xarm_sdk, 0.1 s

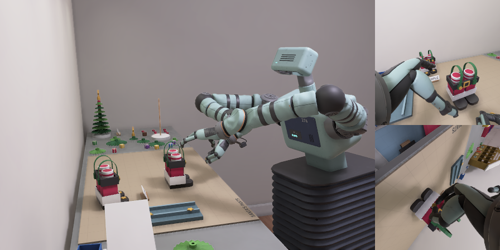R 540 -115 96, 50 -69 -52, 65 70 -29, 3, tips 15 28 90, 15 50 92, 5 37 56. L 628 -20 188, -2 -70 -72, -97 19 -16, 81, tips 13 20 98, 17 -98 100, 3 -99 99. Base. Camera 1268 1157 539, -45 -87 -20, -89 46 -3
right.set_servo_cartesian([539.6, -115.4, 96.0, -151.3, 53.2, 160.7])
right.set_gripper_position(28)
right.move_thumb(14.7, 28.2, 89.9)
right.move_index(15.0, 49.6, 92.2)
right.move_middle(5.3, 37.4, 56.1)
left.set_servo_cartesian([628.5, -19.9, 188.1, -167.5, -42.7, -109.6])
left.set_gripper_position(850)
left.move_thumb(12.8, 20.4, 97.9)
left.move_index(17.4, -97.7, 100.3)
left.move_middle(3.0, -98.8, 99.3)
base.move(0.0, 0.0, 0.0)

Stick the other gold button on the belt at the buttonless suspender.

right.set_servo_cartesian([538.4, -121.4, 96.3, -139.5, 53.6, 175.7])
right.set_gripper_position(5)
right.move_thumb(14.9, 30.1, 89.0)
right.move_index(15.1, 46.8, 90.9)
right.move_middle(5.3, 37.4, 55.7)
left.set_servo_cartesian([644.8, -34.0, 167.9, -169.7, -50.7, -102.0])
left.move_thumb(12.7, 20.6, 97.8)
left.move_index(17.6, -100.7, 97.8)
left.move_middle(3.0, -98.8, 99.2)
base.move(0.1, 0.1, 0.0)
